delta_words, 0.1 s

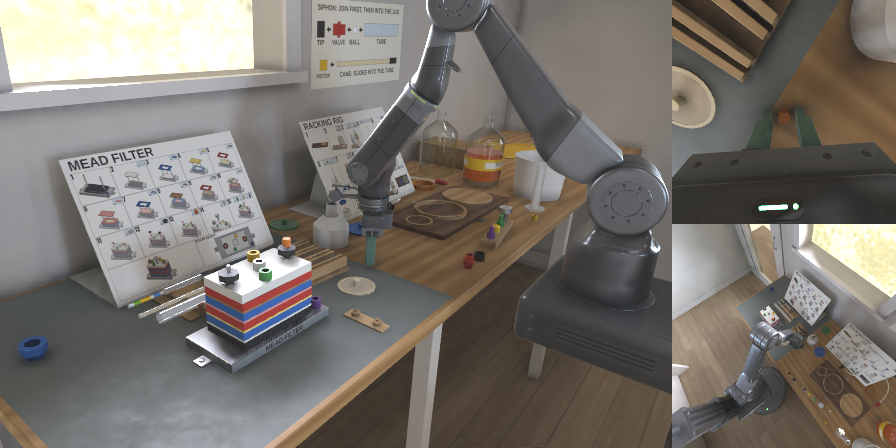R 93 506 1108, 0 100 0, 5 0 100, 28. Base. Camera 522, 1 36 93, 100 -3 0

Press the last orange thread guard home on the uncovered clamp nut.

R down 2 away 1 close 28 B500500500
